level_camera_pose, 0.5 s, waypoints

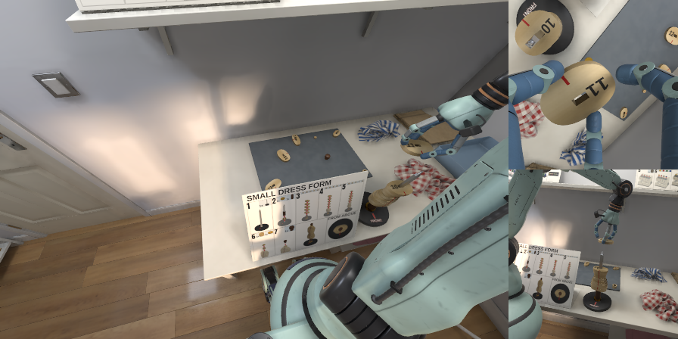R 480 373 348, -27 96 3, -40 -14 90, 60, tips 0 -40 147, 28 17 145, -35 21 147. Base. Camera 725, 0 82 57, 100 0 0
R620593337473596503460486590060t500500500i500500500m500500500 B500500500

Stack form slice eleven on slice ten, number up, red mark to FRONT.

R631592325474596498444487582045t500504499m505494499
